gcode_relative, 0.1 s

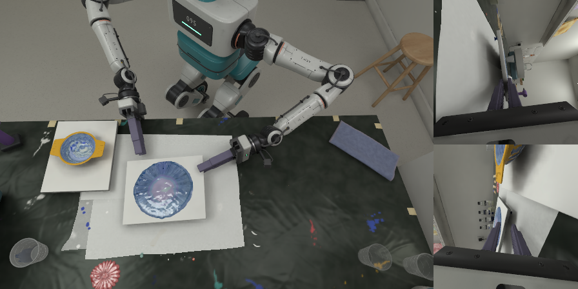R 606 198 42, 52 80 -29, -26 -17 -95, 30. L 515 396 57, 91 -39 -13, 12 -6 99, 11. Camera 717 562 809, -36 -23 -90, -66 75 7

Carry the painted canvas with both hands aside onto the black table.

T1 G91 G1 X5.7 Y6.4 Z-1.6
T2 G91 G1 X0.0 Y-0.1 Z0.0 A0.0 B0.0 C0.0 S0.0
